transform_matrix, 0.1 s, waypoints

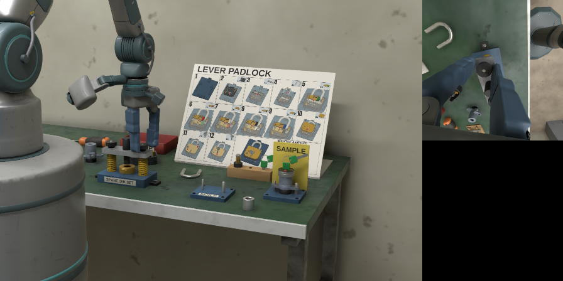R 492 48 100, 0 -1 -100, -95 31 0, 35. Base. Camera -743 -943 518, 82 51 -25, 53 -85 1
matrix: -0.308 -0.951 0.001 0.492 -0.951 0.308 -0.007 0.048 0.006 -0.003 -1.000 0.100; gripper: 0.035
base: 0.000 0.000 0.000

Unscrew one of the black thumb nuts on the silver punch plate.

matrix: -0.760 -0.650 0.001 0.497 -0.650 0.760 0.004 0.056 -0.004 0.003 -1.000 0.100
